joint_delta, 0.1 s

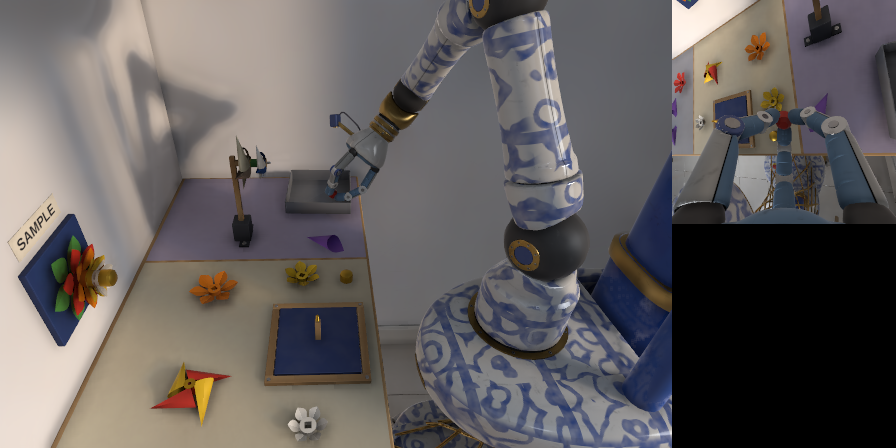R joints 59 21 -16 118 58 62 27, 336 -322 162, 64 22 -74, -52 -58 -63, 11, tips 0 -14 146, 12 7 146, -11 7 146. Torso joints 480. Base. Camera 413 467 660, -8 -80 -59, -100 10 0

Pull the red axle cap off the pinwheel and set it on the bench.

R451479482517425446595503t500524486i473483479m526483480 B500500500
